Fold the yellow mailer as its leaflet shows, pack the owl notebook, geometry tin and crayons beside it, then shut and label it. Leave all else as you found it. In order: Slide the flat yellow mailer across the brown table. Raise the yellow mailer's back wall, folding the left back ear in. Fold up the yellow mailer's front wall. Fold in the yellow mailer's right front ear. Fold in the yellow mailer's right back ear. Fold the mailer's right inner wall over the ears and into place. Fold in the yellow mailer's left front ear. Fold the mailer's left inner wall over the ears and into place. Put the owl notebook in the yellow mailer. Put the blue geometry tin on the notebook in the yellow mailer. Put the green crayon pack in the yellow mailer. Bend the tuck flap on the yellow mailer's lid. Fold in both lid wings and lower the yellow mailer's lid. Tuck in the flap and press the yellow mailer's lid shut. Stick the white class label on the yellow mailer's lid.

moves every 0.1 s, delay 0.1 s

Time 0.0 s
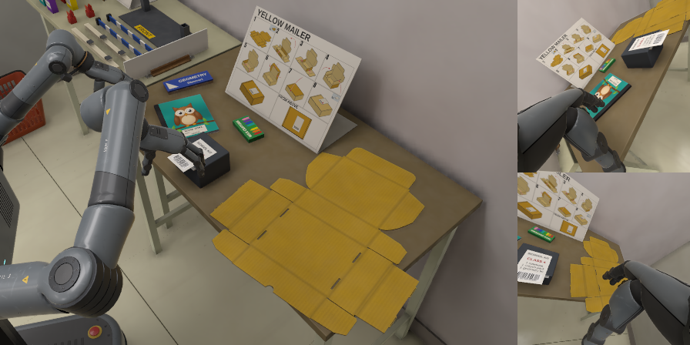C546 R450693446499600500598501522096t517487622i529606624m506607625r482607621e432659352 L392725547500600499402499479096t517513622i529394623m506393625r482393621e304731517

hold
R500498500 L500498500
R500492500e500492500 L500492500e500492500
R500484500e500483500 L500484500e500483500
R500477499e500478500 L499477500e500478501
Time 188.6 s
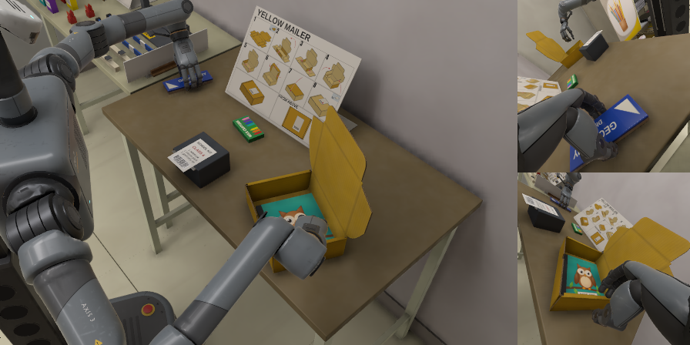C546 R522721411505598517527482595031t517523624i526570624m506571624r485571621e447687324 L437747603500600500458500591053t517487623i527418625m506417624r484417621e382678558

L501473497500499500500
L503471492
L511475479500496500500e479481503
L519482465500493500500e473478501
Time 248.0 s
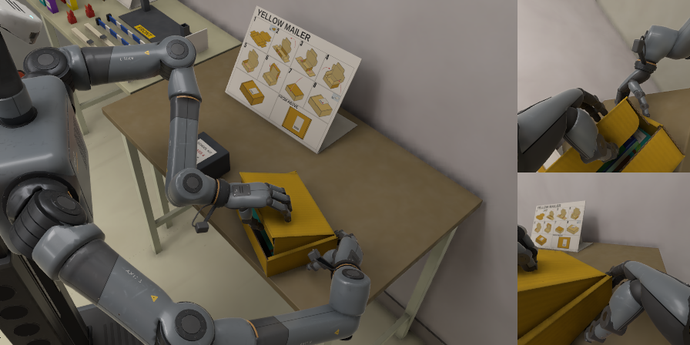C546 R538741422458576549569491572083t517497624i528597625m506597625r483596621e467686343 L506724431551586505415551492052t518487623i527418625m506420624r484420621e449666512

L489505497501500489500e502509491
Ri500495501 L491504497501500493500i500503500
Lt499496500i500504500
L499501499
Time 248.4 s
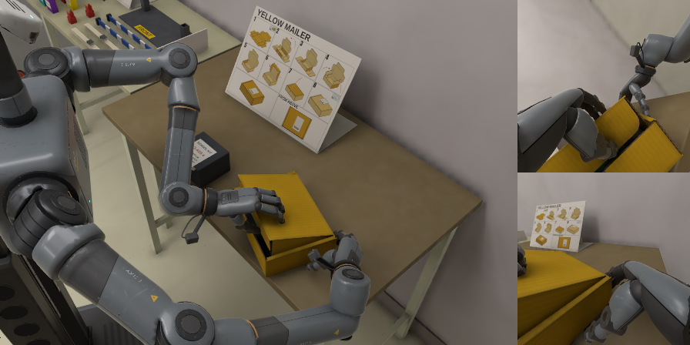C546 R538741422458576549569491572082t517497624i528595625m506597625r483596621e467686343 L503725430560580506421560492051t517486623i527418625m506419625r484420621e449669510

Ri500498500 Li500505500m500502500
Lt500497500i499505500
L500500499500500506500i499506500
L500499497499500514500m500502500
Ri500499500 L500498497498501518500i499506500
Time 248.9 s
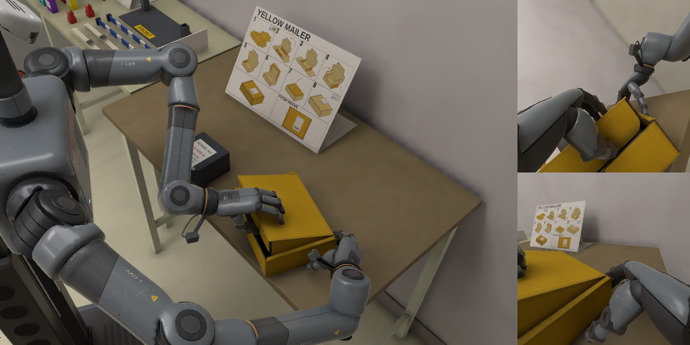C546 R538741422458576549569491572082t517497624i528595625m506597625r483596621e467686343 L502725429552586505415552491051t517487624i527419625m506419625r484420621e449668511

L500498496498501519500m500502500e499490506
L500499497498501519500i500505500
L500500498498500519500
Ri500499500 L501505500498500518500i500504499m500502499
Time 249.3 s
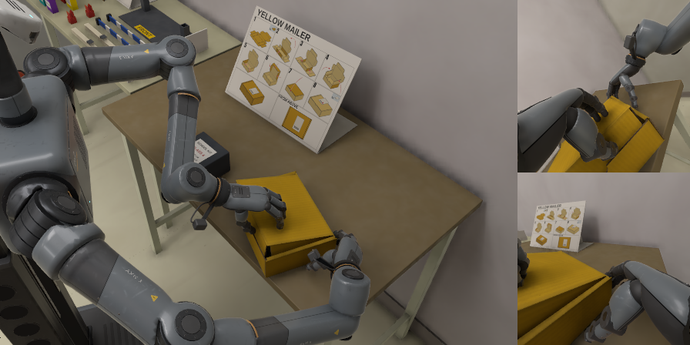C546 R538741422458576549569491572082t517497624i528595625m506597625r483596621e467686343 L501725428525597502404525491048t517485624i526421625m506420625r484420621e448665513

Ri500500501 L500509500498500517500t499498500
Ri500501500 L499513500499500515500
L499516499499500513500t499499500e501501497
L499512499499500508500t500501500i500502500m500499501
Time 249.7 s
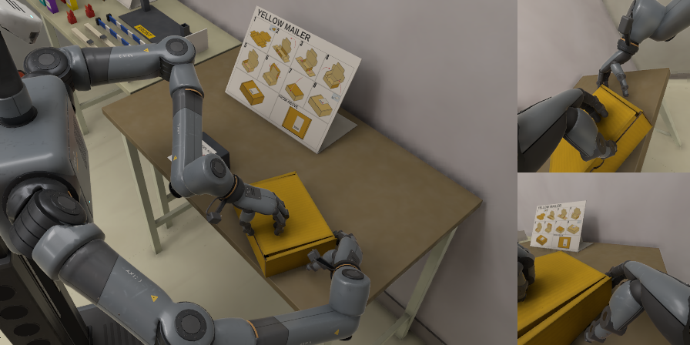C546 R537741422458576549569491572083t517497624i528596625m506597625r483596621e467686343 L501729428503600500401503490044t516483624i526423624m506422624r484420621e448665513

Lt501503500i500500501m500498501
Li500500501m500498501
L499510500i500500501m500498501
R502500499t500501500m500499500r500498500 Lt500501500i500499501
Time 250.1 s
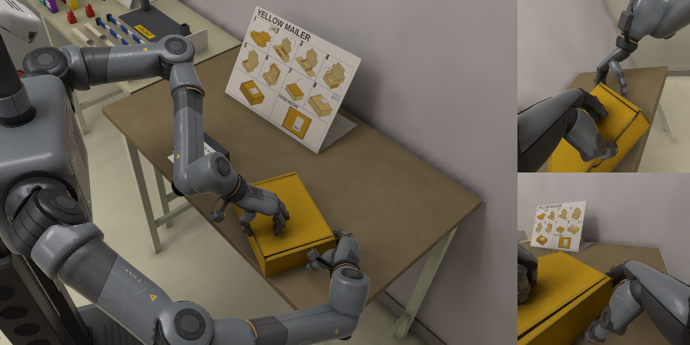C546 R537741422458576549569491572083t517497624i528596625m506597625r483596621e467686343 L501729428502600499401502490047t517486624i526423624m506421624r484420621e448665513

R507493493t500507500m500493500r501493500 L500506500
R513484486t500511500m500488500r501488500 L501501499i500498501m500497502
R513479484498497497500t500511500m500488500r501488500 L501492501
R508477488496493493500t500510500m500488500r501488500 L499482504i500498500m500498501
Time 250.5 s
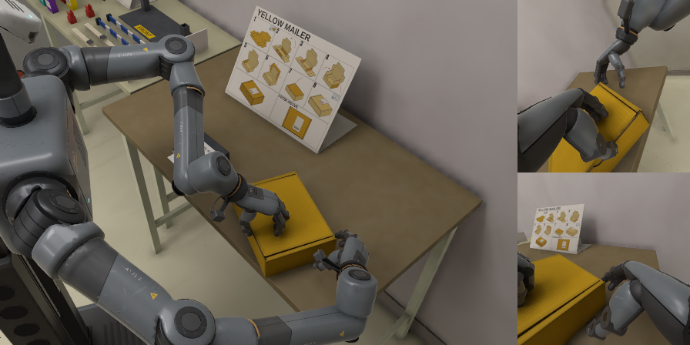C546 R541735417459578548567491574068t517506624i528596625m506586625r484585621e468683343 L501728428500600500400500490050t517486624i526421625m506419626r484420621e448664513

R503476494495490490500t500510500m500488500r501488500 L494475511501499497500m500500499
R499476498495488488500t500510500m500489500r501490500 L487476518502498492500m500501499
R497479500495487487500t500509500m500494500r500495500 L483484524503496488500e492489519
R498482501495487487500t500499499i500497500m500499499r500504500 L482493527504494485500m500501500
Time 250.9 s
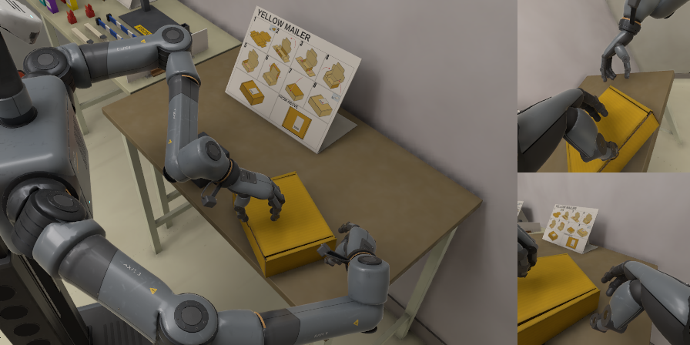C546 R542727415465586537554487583052t517517624i528596625m506574625r485574621e469678342 L497719434508600502401509488050t517486624i527420625m506419625r484420621e447661518

R498485502496487487500t501507499i499490501m500497499r500504500 L481499528505494483500
R496488505497487487500t500501500i500496500m500499500r500498500 L480501528505494483500
R495491507498488487500t500503500i499494499 L480501527504494483500
R495493509498488487500t500501500i499492499 L480501527504494483500e494505508
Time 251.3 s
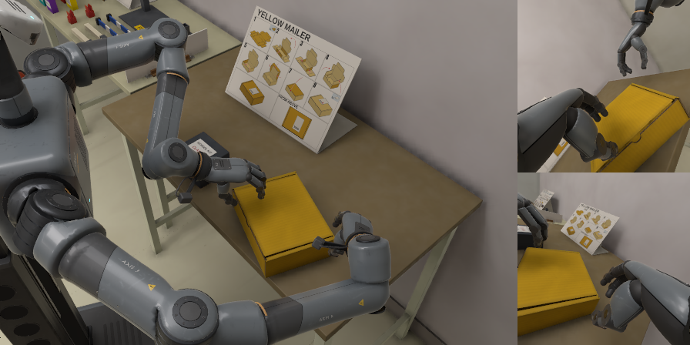C546 R541720416479595525531482593043t517521623i527589625m506572625r485574621e470673341 L489718448536593510409537480050t517486624i527420625m506420625r484420621e442661527

R495495510499487487500i499488500 L480502528504494483500e495505506
R495497510500487487500t500501500i499487500 L481503527504494483500e496507505
R495498510500488487500t500503499i500498500m500498499 L483503526504494484500
R495496509499489488500t501515497i500495499m500495499 L485501523504495486500e490524508
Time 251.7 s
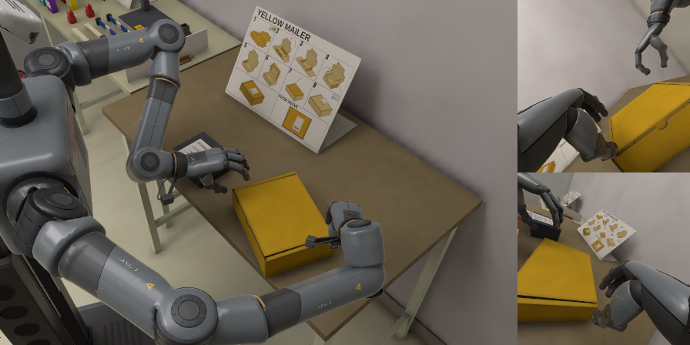C546 R539719421495598521508479597035t517522623i526576624m506572624r485572621e470673341 L481718460557580519424560475050t517486624i527420625m506420625r484420621e439664530

R496498506499492492500t500500501i500497500m500499500 L489501515503496491500e490526507
R498499503500497497500m500501500 Le495514503
Rt499493502i500500501m500502501
R501500499t500496500i500498500m500502500
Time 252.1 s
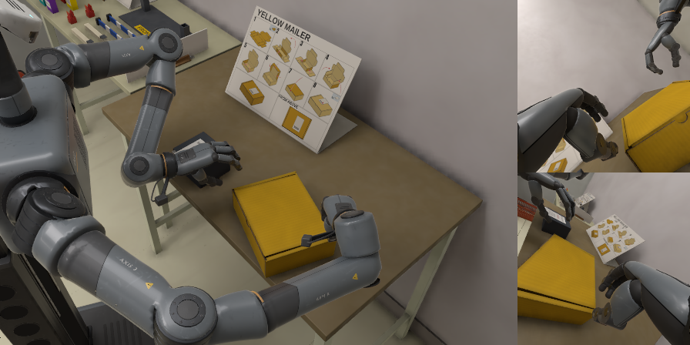C546 R538718422500598521500479598032t517523624i526574625m506571624r485572621e470672341 L479718464563575523430567474050t517486624i527420625m506420625r484420621e436670532

hold
hold
Ri500499500 L499500501
R499500501 L498499501e498503501
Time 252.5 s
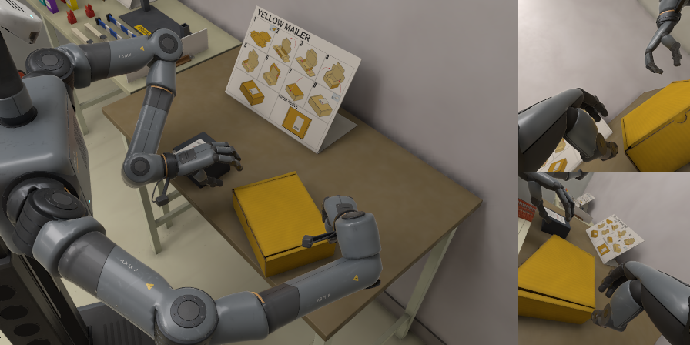C546 R538718422500598521500479598034t517522624i526572624m506572624r485572621e470672341 L479718464562575523430567474050t517486624i527420625m506420625r484420621e436671532

R499500500 Le497505502
hold
L500500500500500499500
hold
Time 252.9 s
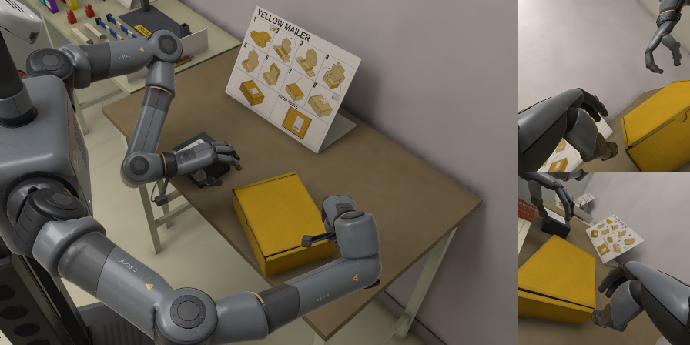C546 R538718422500598521500479598033t517522624i526572624m506572624r485572621e470672341 L478717464563574523430567474050t517486624i527420625m506420625r484420621e436672533

B499500500
B491500500
B476500500
B461500500
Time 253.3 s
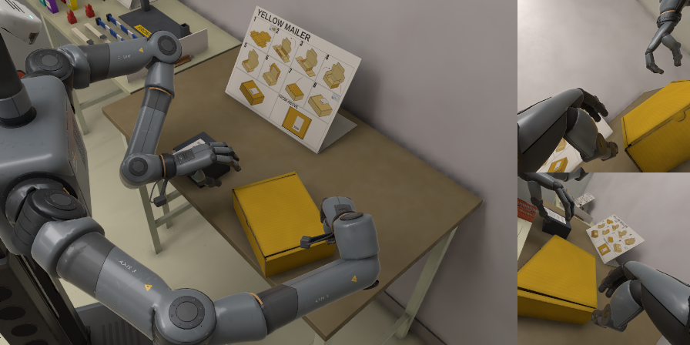C546 R535719421499598521500479598033t517522624i526572624m506572624r485572621e465672340 L475718463562575523430566474050t517486624i527420625m506420625r484420621e431672531

B453500501
B454500501
B463500501
B478500501
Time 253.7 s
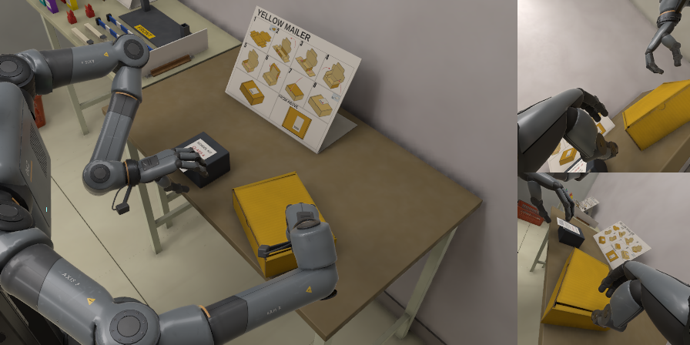C546 R514717415501598521500479598033t517522624i526572624m506572624r485572621e447672334 L454717457563574523431568474050t517486624i527420625m506420625r484420621e413672526

hold
hold
hold
hold
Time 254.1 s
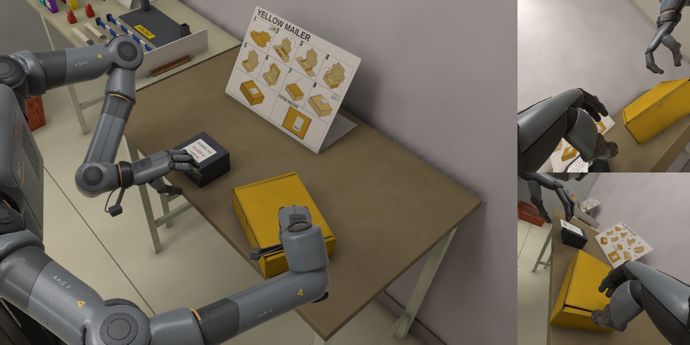C546 R514719416500598521500479598033t517522624i526572624m506572624r485572621e446672334 L454718458563574523430567474050t517486624i527420625m506420625r484420621e411672526

hold
hold
hold
hold
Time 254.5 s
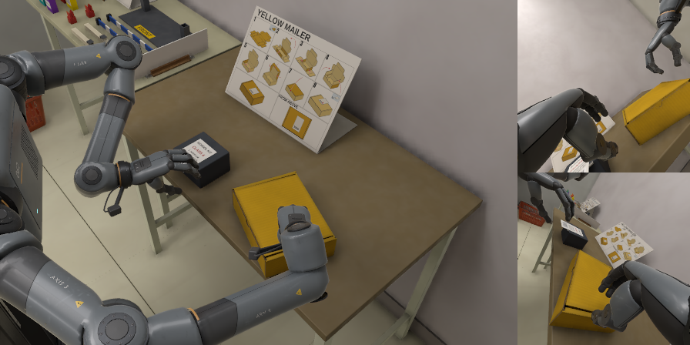C546 R514718416500598521500479598033t517522624i526572624m506572624r485572621e445672334 L454718457563574523430567474050t517486624i527420625m506420625r484420621e411672526

hold
R499499500
L501501504500498499500t500495500i500505500m500505500r500505500e491516506
L503506515502495496500t500489500i499511500m500511500r501511500e476538512
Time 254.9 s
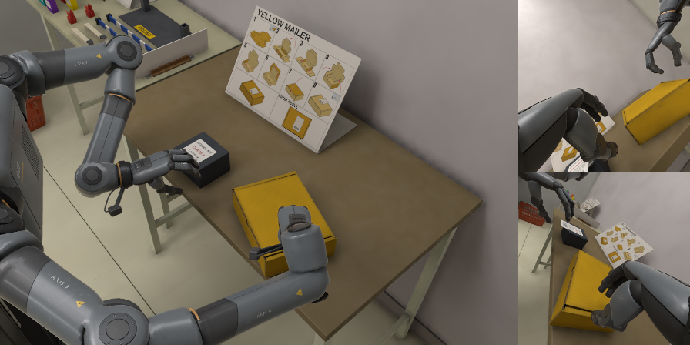C546 R514718415500598521500479598033t517522624i526572624m506572624r485572621e445672334 L454717457563574523431567474049t517486624i527420625m506420625r484420621e411672526

L504510524504492493500t500496500i500502500m500501500r501506500e468546513
L500512529505490491500i500502500m500502500e463547510
L495514529506488490500t500497500i500504500m500504500r500503500e460547506
L487515527507488489500e457545501
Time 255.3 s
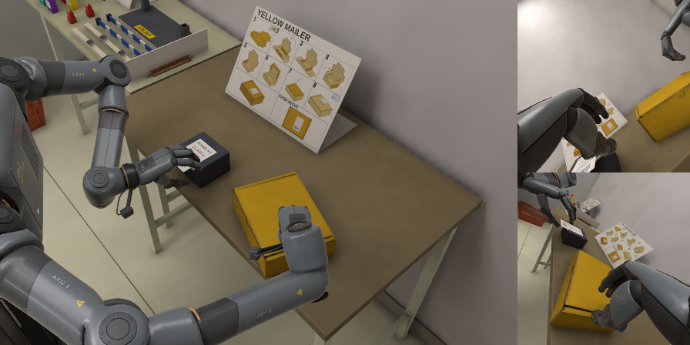C546 R514718416500598521500479598033t517522624i526572624m506572624r485572621e445672334 L455721468566566536442575469038t517481624i526426625m506425625r485427621e398690530

L479515523507489489500t500495500e454542498
L470516519508490489500t500496499i500503499m500502499e450540495
L464515514508491489500t500498500i500500499m500501500e449535492
L466512509507493490500e456525492
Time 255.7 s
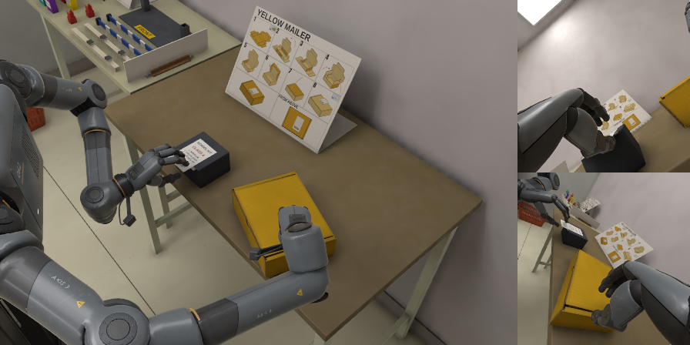C546 R514718416500598521500479598033t517522624i526572624m506572624r485572621e445672334 L442728479569548555462588471026t517475623i525432624m506431624r485431621e373712529

L473509505505495493500i500499500e467516493
L485505502e482508496
L496502500
hold
